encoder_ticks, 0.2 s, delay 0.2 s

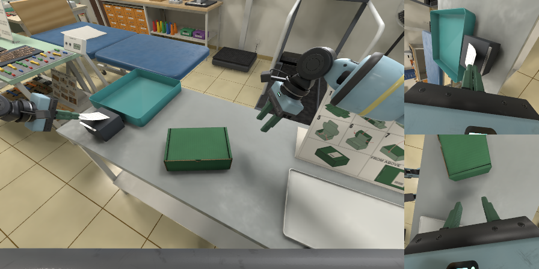R joints 104 44 -78 89 98 -82 -47, 550 -199 182, 0 34 -94, 100 1 0, 45. L joints 90 70 -74 77 107 -42 -125, 620 478 146, 62 -34 -70, -61 35 -71, 0. Torso joints 445. Base. Head 0 49. Camera 170 0 555, 66 0 -75, 0 -100 0
3227,2547,1162,3058,3167,1113,1511,45,3066,2844,1202,2926,3270,1569,630,0,445,0,0,2048,2049,2603

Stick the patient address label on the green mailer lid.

3226,2548,1162,3058,3167,1114,1511,45,3119,2860,1181,3132,3014,1570,1002,0,445,0,0,2048,2047,2603
